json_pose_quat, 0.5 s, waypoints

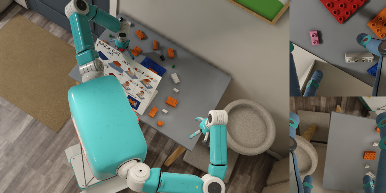R 443 -193 312, 0 0 -100, 0 100 0, 126, tips 0 -73 123, 72 0 123, 0 72 123, -72 0 123. L 298 501 83, 0 -1 -100, 90 44 0, 74, tips 0 44 123, 91 0 113, 0 -44 123, -95 0 110. Base. Camera -139 -404 1732, 25 32 -92, 91 -40 11
{"right": {"position": [0.443, -0.193, 0.312], "rotation": [0.001, 0.000, -1.000, 0.000], "gripper": 0.126, "thumb": [0.000, -0.073, 0.123], "index": [0.072, 0.000, 0.123], "middle": [0.000, 0.072, 0.123], "ring": [-0.072, 0.000, 0.123]}, "left": {"position": [0.298, 0.501, 0.083], "rotation": [0.002, 0.530, 0.848, -0.002], "gripper": 0.074, "thumb": [0.000, 0.044, 0.123], "index": [0.091, 0.000, 0.113], "middle": [0.000, -0.044, 0.123], "ring": [-0.095, 0.000, 0.110]}, "base": [0.000, 0.000, 0.000]}

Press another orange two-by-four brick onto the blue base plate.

{"left": {"position": [0.208, 0.619, 0.062], "rotation": [0.001, 0.555, 0.832, 0.000], "thumb": [0.000, 0.043, 0.123], "index": [0.095, 0.000, 0.110], "ring": [-0.097, 0.000, 0.108]}}
